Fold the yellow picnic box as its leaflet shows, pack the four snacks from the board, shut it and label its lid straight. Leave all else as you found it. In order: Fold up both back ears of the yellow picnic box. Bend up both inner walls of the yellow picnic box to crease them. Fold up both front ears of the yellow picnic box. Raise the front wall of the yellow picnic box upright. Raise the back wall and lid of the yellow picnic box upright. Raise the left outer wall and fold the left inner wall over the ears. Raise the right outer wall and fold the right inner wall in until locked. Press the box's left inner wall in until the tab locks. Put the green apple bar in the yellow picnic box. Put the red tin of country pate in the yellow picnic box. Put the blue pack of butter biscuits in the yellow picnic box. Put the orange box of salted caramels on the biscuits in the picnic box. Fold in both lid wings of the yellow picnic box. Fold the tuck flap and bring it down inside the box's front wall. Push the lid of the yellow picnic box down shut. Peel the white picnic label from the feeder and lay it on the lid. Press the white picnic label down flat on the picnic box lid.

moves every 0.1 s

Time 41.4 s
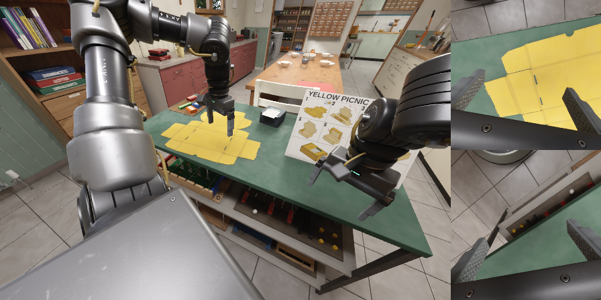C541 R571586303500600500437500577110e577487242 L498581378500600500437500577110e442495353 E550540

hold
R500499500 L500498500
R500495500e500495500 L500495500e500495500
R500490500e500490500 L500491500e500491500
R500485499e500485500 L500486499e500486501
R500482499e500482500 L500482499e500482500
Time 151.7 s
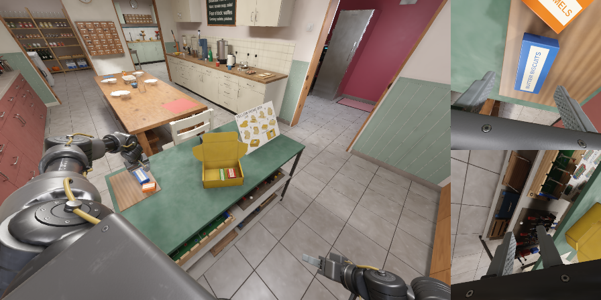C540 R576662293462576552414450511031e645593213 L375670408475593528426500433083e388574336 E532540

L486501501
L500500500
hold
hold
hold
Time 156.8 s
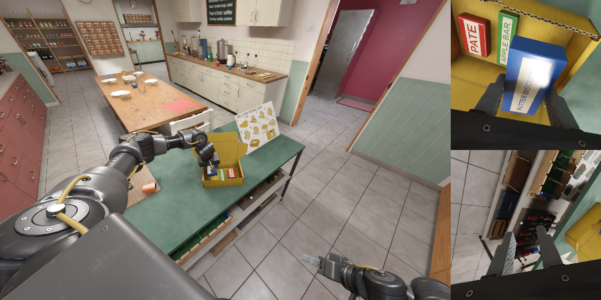C540 R576662293462576552414450511031e645593213 L484665410508592539402513489053e426583354 E532540

hold
hold
hold
hold
L499517500499500507500e520504504
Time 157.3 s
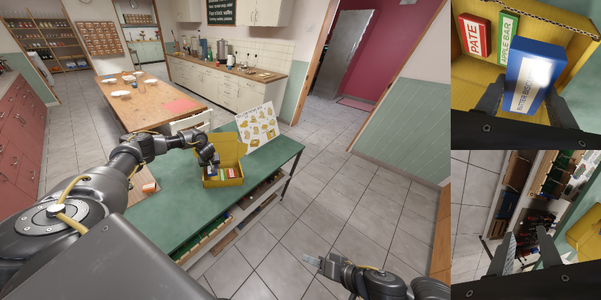C540 R576662293462576552414450511031e645593213 L484666410507592539401513489053e427583354 E532540

L498535501498500513500
L500547503499500512500
L501548503
L500537502500500502500
L498522500500500500510
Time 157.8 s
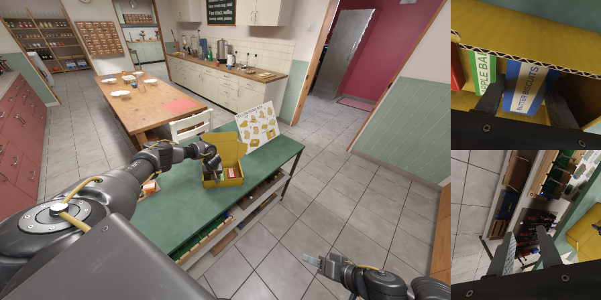C540 R576662293462576552414450511031e645593213 L484686411495593537401499489053e442592353 E532540

L498509500
hold
hold
L501497499
L501483497501500497500
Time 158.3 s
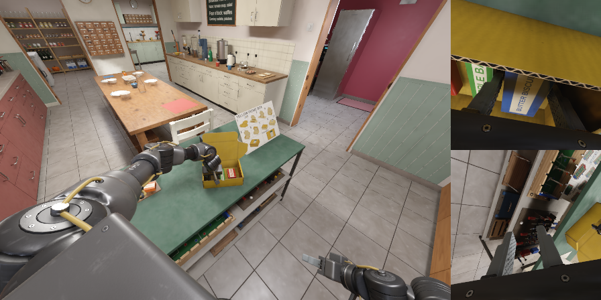C540 R576662293462576552414450511031e645593213 L484687411496593537401500489063e442593353 E532540

L502466496501500493500e472482504
L502456494501500491500e467477504
L501455493501501491515
L493463492501505491500
L482473492501510492500
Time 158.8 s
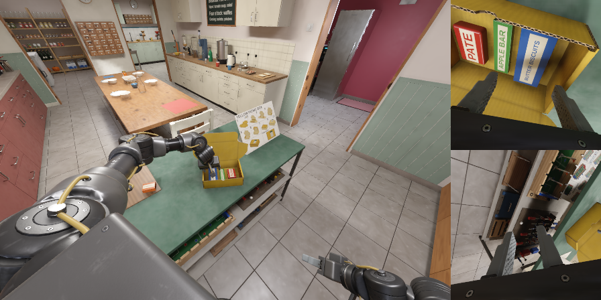C540 R576662293462576552414450511031e645593213 L483667408511591539401515493078e426584353 E532540

L469485492501514495500
L461493491501517499500
L458498491502519501500
L458498491502520502500
L457499490501520502500
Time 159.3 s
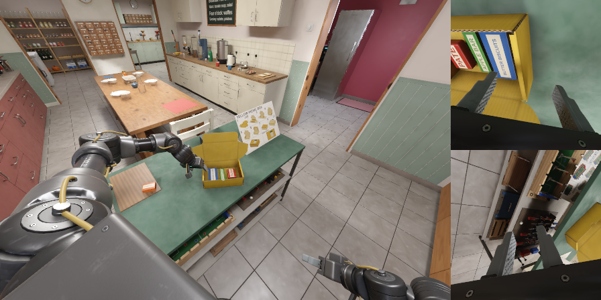C540 R576662293462576552414450511031e645593213 L464664404523590536404515524078e403578346 E532540

L457500490501519502500
L456502490501519503500
L456502491501519503500
L456503491500519504500
L456503491500519504500
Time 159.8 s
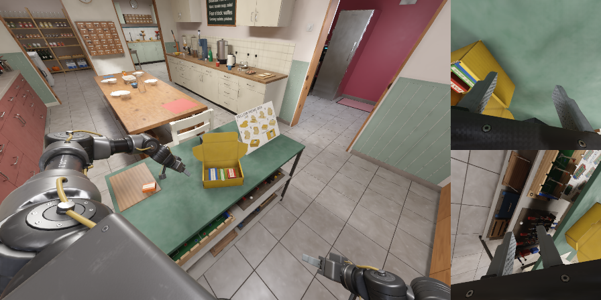C540 R576662293462576552414450511031e645593213 L442665399529591528417509555078e389571337 E532540

L455504490500519504500
L454505490500519504500
L455505491500518504500
L455505491500518504500
L456505490500519504500
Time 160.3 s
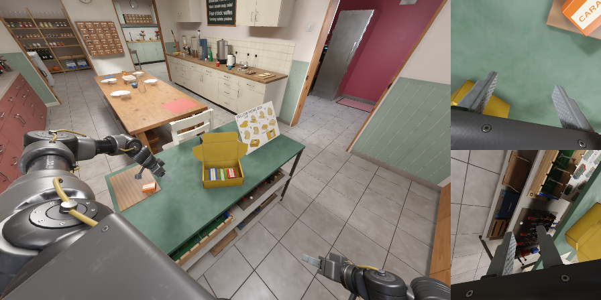C540 R576662293462576552414450511031e645593213 L419668394530593519438504579078e383567332 E532540

L455505490500519505500
L455505490500519505500
L455505490500518505500
L454505491500518504500
L457505491500517504500
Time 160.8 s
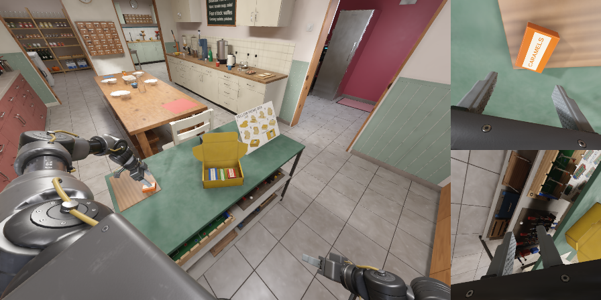C540 R576662293462576552414450511031e645593213 L395670390528596509467501594078e381567331 E532540

L473503495500512503500
hold
hold
L500499500
hold
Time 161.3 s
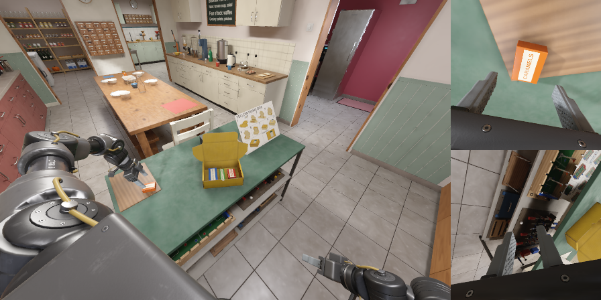C540 R576662293462576552414450511031e645593213 L391671389526596507474500597078e382568331 E532540

L500507500
L503520500500499500500
L505529501e512515508
L505531501500499500500
L504525502
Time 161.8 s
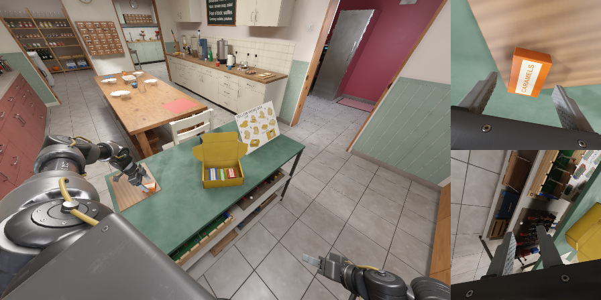C540 R576662293462576552414450511031e645593213 L392682389527596507473500596078e386573334 E532540

L502521499
L501513500
hold
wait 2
L500500500500500500463
hold
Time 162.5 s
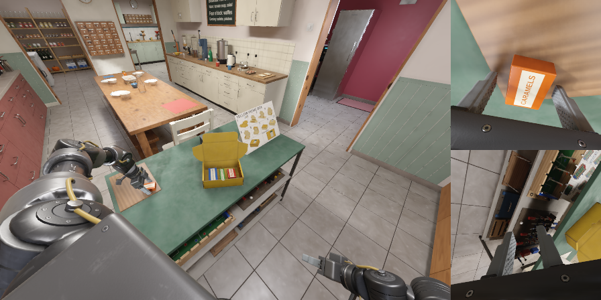C540 R576662293462576552414450511031e645593213 L393686389526596508473500596078e389578335 E532540

hold
hold
hold
hold
hold
hold
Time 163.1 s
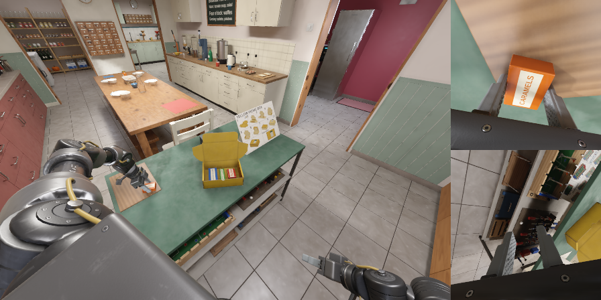C540 R576662293462576552414450511031e645593213 L393686389526596508473500596049e389578335 E532540

L502487500500499500490
L504466500500498500500
L512455502499494499500
L527462504498488497500
L540476507498483496500
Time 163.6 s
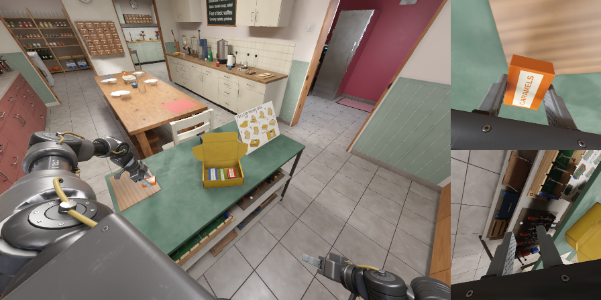C540 R576662294462576553414450511031e645593213 L398673390527596509464501593049e383568332 E532540

L544487509498481495500
L544493510498480495500
L544495509498480495500
L544494508498481495500
L544494508498481495500
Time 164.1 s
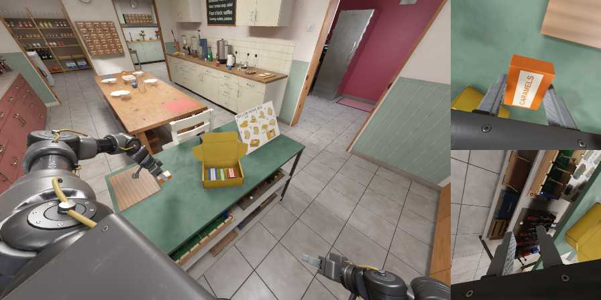C540 R576662293462576552414450511031e645593213 L420668394530594516436508576049e384568333 E532540

L544495509498481495500
L544495509498480495500
L544495509498480495500
L544495509498480496500e516506513
L546495510498480497500
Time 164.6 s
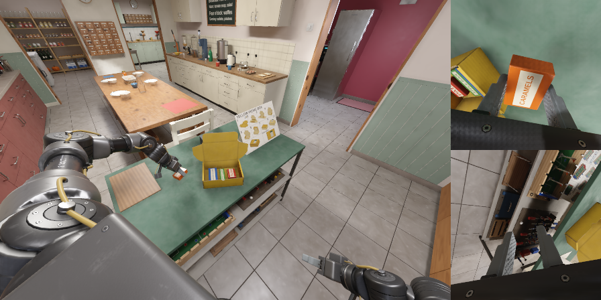C540 R576662293462576552414450511031e645593213 L442666399531592523415517549049e390572338 E532540

L545496512498480498500
L546498513498480500500
L546499514498480502500
L546499514498480503500
L546500515497481504500
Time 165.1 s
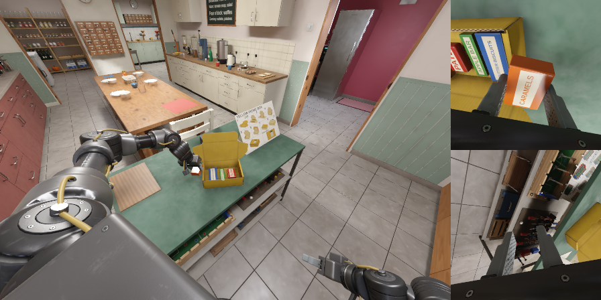C540 R576662293462576552414450511031e645593213 L465665405522593529403517516049e406577347 E532540

L547501516497481506500
L547502517497481507500
L538501513498485506500
L520500506499492503500
hold
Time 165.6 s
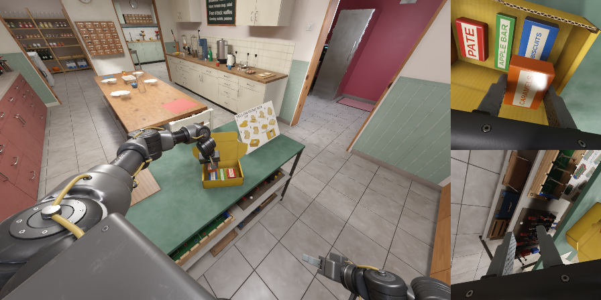C540 R576662293462576552414450511031e644593213 L484665411506596528401509489049e433581356 E532540

hold
L498500500500500500500
hold
L501505501499500503500e509498502
L499513501499500508500e522501503
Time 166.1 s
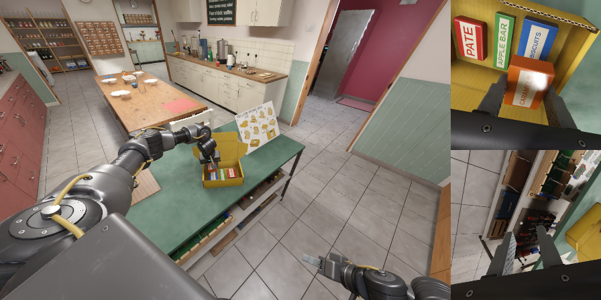C540 R576662293462576552414450511031e645593213 L484666412504596528401508489049e435581356 E532540

L498523501499500509500e527508501
L499534501e523516497
L499535501
L499525501
L500513501501500500510
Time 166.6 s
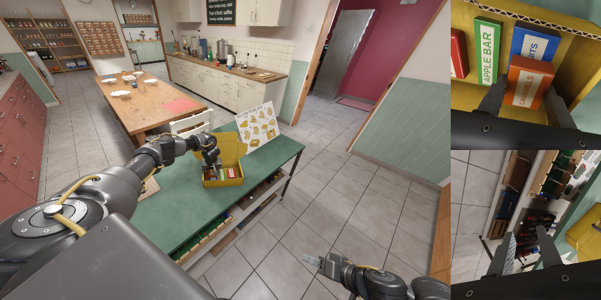C540 R576662293462576552414450511031e645593213 L483680412497596527401500489049e445587355 E532540

L500505500501500500509
hold
L500501500
L501489499500500496500
L503467495501500490500
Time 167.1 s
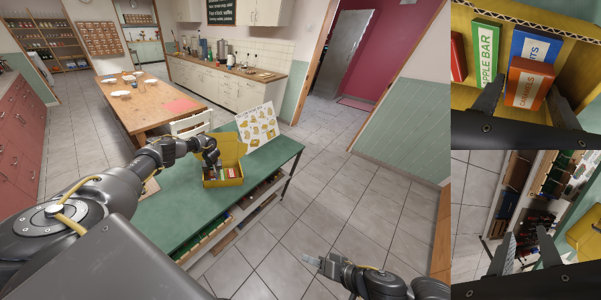C540 R576662293462576552414450511031e645593213 L483680412498596528401501489058e444588355 E532540

L499454491503502487500
L492457487507506488500
L482470484510509492500
L476481482513512497500e439487482
L473486480515513500500
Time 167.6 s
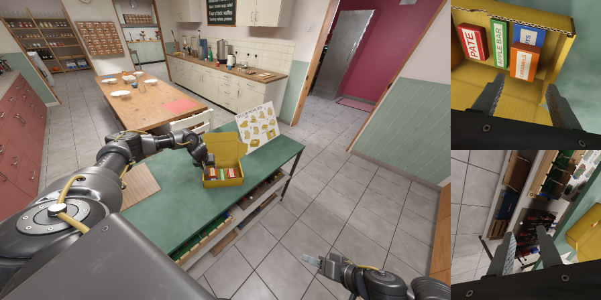C540 R576662293462576552414450511031e645593213 L478663406516591539401517502058e415580351 E532540

L471488478515514502500
L477490482512511501500
L488495491
L497499498
L501500501500500500500
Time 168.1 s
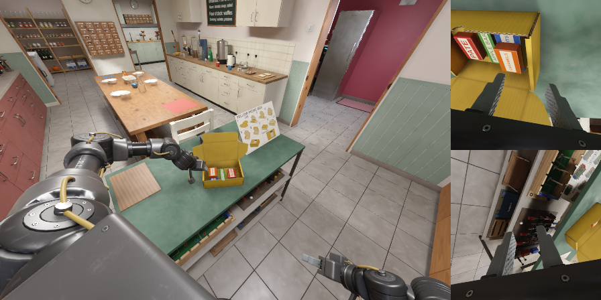C540 R576662293462576553414450511031e646593213 L469659400522583551403514518058e399577344 E532540

hold
hold
hold
hold
L500500500
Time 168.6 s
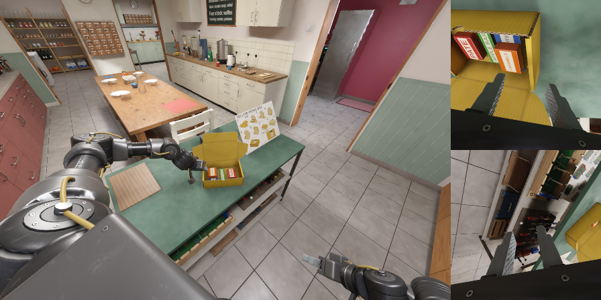C540 R576662293462576553414450511031e645593213 L469659400521583551403514518058e399577343 E532540

L499500500
hold
hold
hold
hold
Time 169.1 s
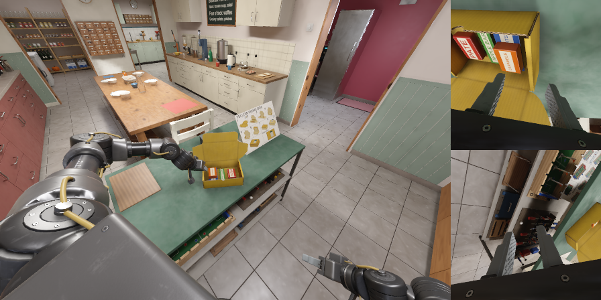C540 R576662293462576552414450511031e645593213 L469659399521583551403514518058e399577343 E532540

hold
R500495500e500495500 L500495500e501494501
R500487500e500487500 L500487500e501486501
R500478500e500479500 L500478500e500479500
R500473499e501475500 L500473499e500476500
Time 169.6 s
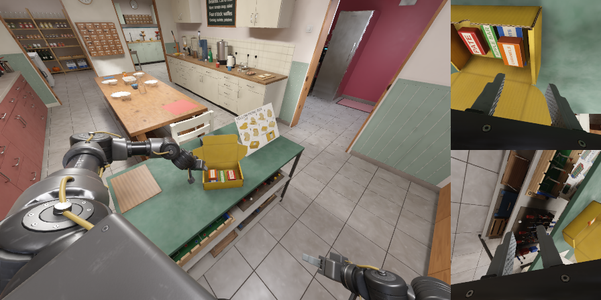C540 R576661293462576553414450511031e645594213 L469658399521583551403514518058e399577343 E532540

R500472499e501475500 L500472499e499476500
R500475500e501476500 L500475500e500477500
R500478500e500477500 L500478500e500477500
R500481500e499478500 L500481500e501478500
R500487500e499484499 L500486500e501483500
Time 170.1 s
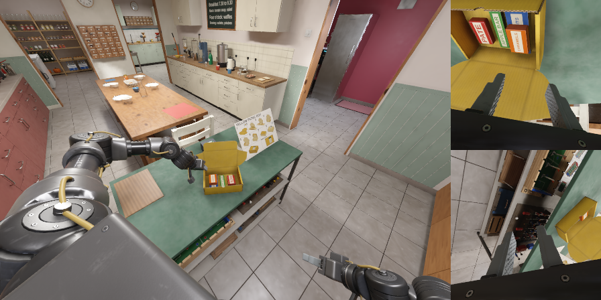C540 R576661293462576552414450511031e645593213 L469658399521583551403514518058e398577343 E532540

hold
hold
hold
hold
hold
hold
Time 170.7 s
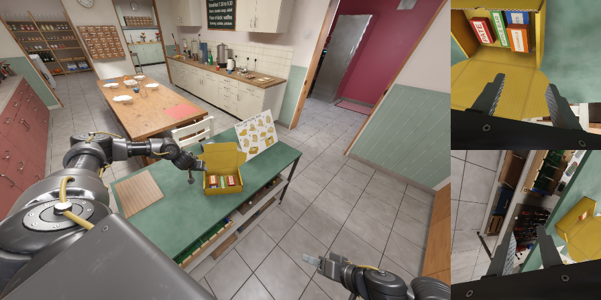C540 R576662293462576552414450511031e645593213 L469659399521584551403514518058e399576343 E532540

B501500506
B503500517
B505500531
L498501501 B507500544
R498500502 B510501555
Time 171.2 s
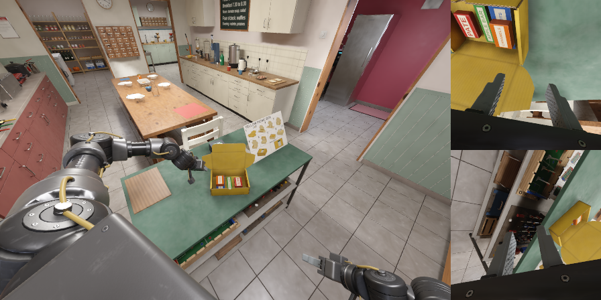C540 R576662294462576553414450511031e645593213 L468659400521583551403514518058e398576344 E532540

B511501563
L499500500 B512501569
L499500499 B513501574
B513501576
B512501574
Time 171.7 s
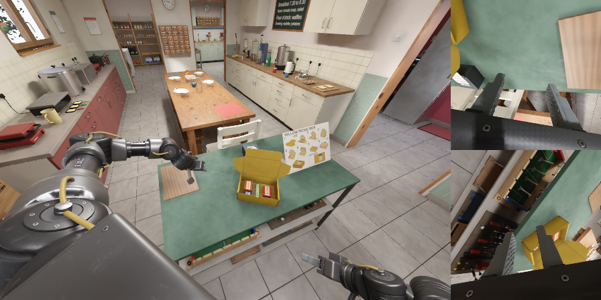C540 R576662294462576552414450511031e645593213 L468659399521584551403514518058e398576343 E532540

B512501572
B512501566
B510501557
B508501548
L501499499 B506500536
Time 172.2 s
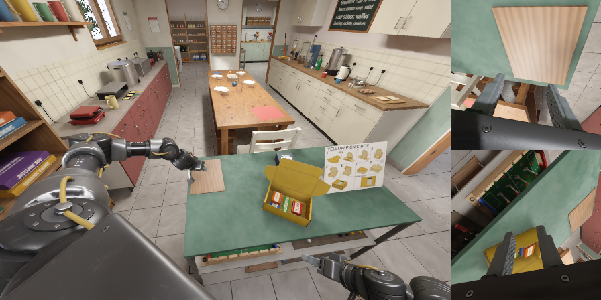C540 R576662293462576552414450511031e645593213 L468659399522584551403514518058e398576342 E532540

L501498499 B504500523
L502499500 B501500509
R502500498 L503499500
hold
hold
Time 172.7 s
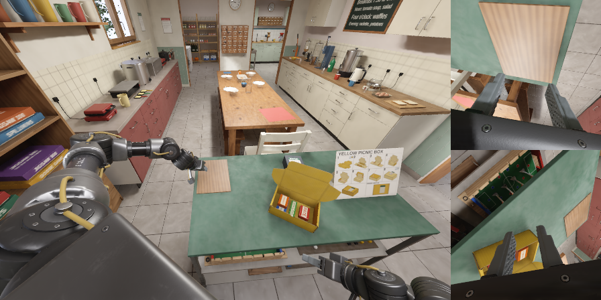C540 R576662293462576552414450511031e645593213 L469659399521583551403514518058e399577343 E532540

hold
hold
R514501514501500496539 L523502498501505500512
R530503528503500492500 L548503496503510500500
R539503536503500491500 L562505496504513501500
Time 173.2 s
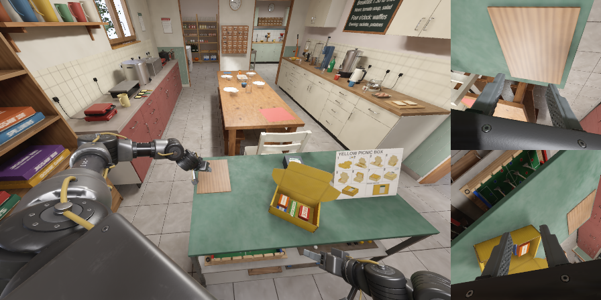C540 R582662299466577554411455510046e646592215 L478660399525583551404514525062e404579346 E532540

R540504536503500491500 L562505497504513501500
R539503537503501490500e499492518 L562505495504514501500e539513514
R537503536503501490500e498493519 L560504494504513500500e540511512
R537502535504500490500e497494519 L560504494504513500500
R538502535504500490500 L560504495504513500500
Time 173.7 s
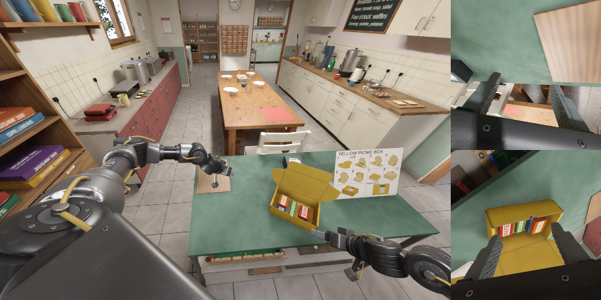C540 R601664317479579558405469508070e644589224 L509662396536579549412510547070e424586352 E532540

R539502535503501490500 L561505494504514501500
R538503535503501490500 L560504494504513501500
R538502535503501490500 L560504494504513500500e546506504
R538502535504500490500 L560504495504513500500
R538501536504500490500e489497525 L560504495504514500500
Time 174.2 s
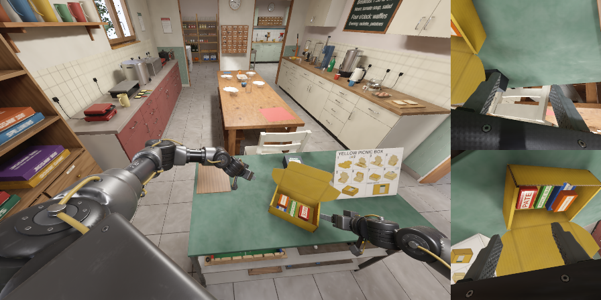C540 R620665335493577563401485507070e640588234 L539664394546577545426505567070e447591354 E532540

R537503535503501490500e487497527 L560505494504513500500
R538502536503501490500e484498529 L560504494504513500500
R535502533503501491500e482501528 L556504494504512501500
R523500522503500493500 L537502496503508500500
R509499508 L514500498
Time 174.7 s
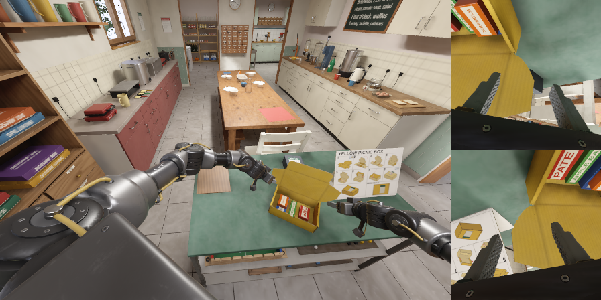C540 R637667351504574567400499507070e633588247 L566667391554574539441500581070e470593350 E532540

L500499499500501500500
R499499499500501500500
R499500500
hold
hold
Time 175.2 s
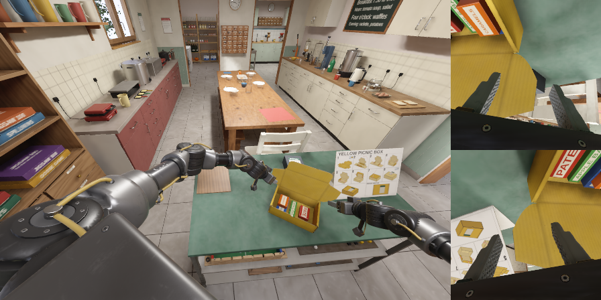C540 R638667351505574567400500508070e633588248 L567667391554574539442500581070e471593351 E532540

hold
R501500500 L500500500
hold
R500500500 L500501500
hold
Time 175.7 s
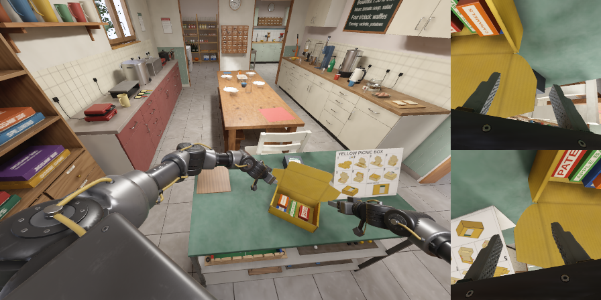C540 R638667351505574567400500508070e633588248 L567667391554574539442500581070e471593351 E532540

hold
hold
R502499519 L516499512
R504500537 L531498523
R501500539 L533498521
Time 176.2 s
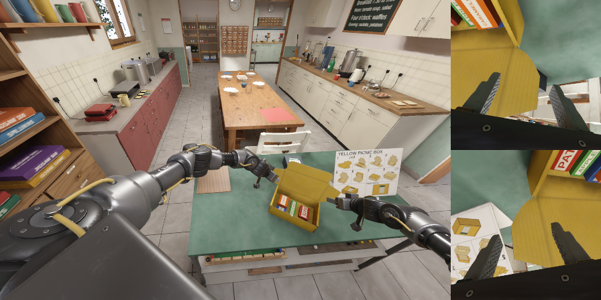C540 R639667358505574567400500507070e627588256 L573667396554574539442500581070e480592349 E532540

R498501525 L522501511
R493499511 L513500500
R489497502500500499495 L508498492501500500494
R490498495 L501498489
R492500492500501500480 L496499489500499500480
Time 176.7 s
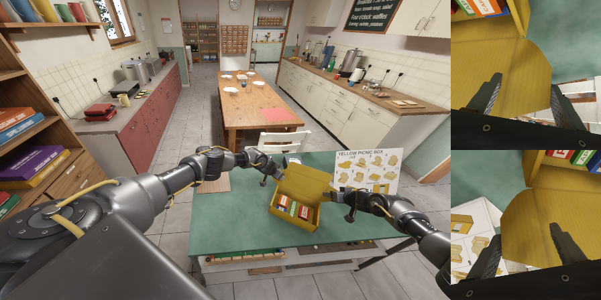C540 R637667364506575566400501508066e621589262 L579667397554574540441499581065e488592345 E532540

R489500493501502501500 L497500487499498499500
R484499495501504501484 L502499483499496499484
R482499495501509501500 L504498482500491499500e499503499
R482501496500513501487e501503497 L505501482500486500487
R484501499500517501500 L507501486500483500500
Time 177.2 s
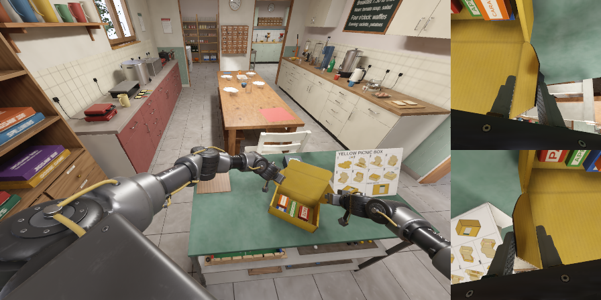C540 R633666359515574566402500522025e626590256 L577666391548574547431500572025e485594346 E532540

R483502503500519500487 L511502486499481500487
R484502504500519500500 L511501490499481500500
R488502504499517500488 L509501492500483500488
R495502502499511501500 L504501496500489500500
R500502501 L501501499
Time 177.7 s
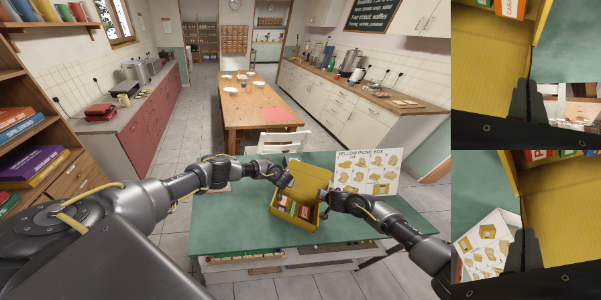C540 R627666360533574559413500549002e620593260 L581666386533574558413500550002e494597339 E532540

L499501500
hold
hold
hold
R498504495504501497500 L497503496505499497500
